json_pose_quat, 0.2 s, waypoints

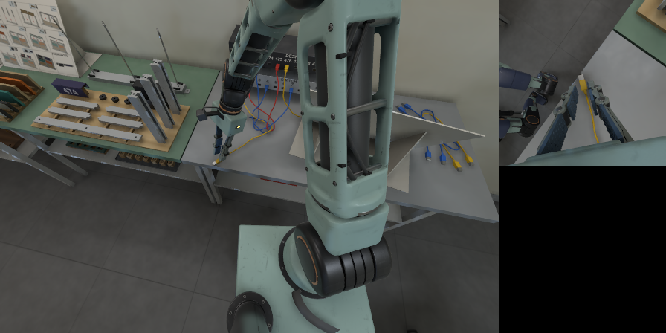R 370 250 812, -20 25 -95, 76 65 1, 23. Base. Camera -14 137 1406, 49 1 -87, 3 -100 0
{"arm": {"position": [0.370, 0.250, 0.812], "rotation": [0.148, -0.413, -0.896, -0.074], "gripper": 0.023}, "base": [0.000, 0.000, 0.000]}

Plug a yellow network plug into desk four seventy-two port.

{"arm": {"position": [0.369, 0.252, 0.785], "rotation": [0.149, -0.401, -0.901, -0.072]}}
